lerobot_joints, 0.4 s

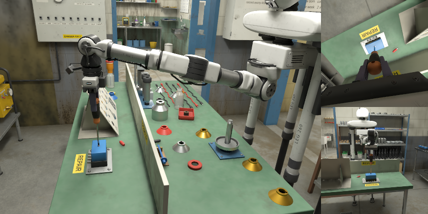R joints -14 107 97 38 73 100 -8, 917 -61 248, -1 -1 -100, -28 -96 1, 31. Torso joints 680. Base. Camera 952 825 608, -29 -88 -38, -95 30 3
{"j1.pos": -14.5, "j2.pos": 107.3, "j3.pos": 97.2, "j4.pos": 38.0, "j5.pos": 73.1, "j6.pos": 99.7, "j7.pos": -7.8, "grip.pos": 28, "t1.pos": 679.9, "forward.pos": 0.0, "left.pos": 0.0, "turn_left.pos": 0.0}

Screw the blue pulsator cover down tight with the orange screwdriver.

{"j1.pos": -14.0, "j2.pos": 106.1, "j3.pos": 94.8, "j4.pos": 37.3, "j5.pos": 75.8, "j6.pos": 100.6, "j7.pos": 46.7, "grip.pos": 19, "t1.pos": 679.7, "forward.pos": -0.2, "left.pos": 0.0, "turn_left.pos": 0.0}
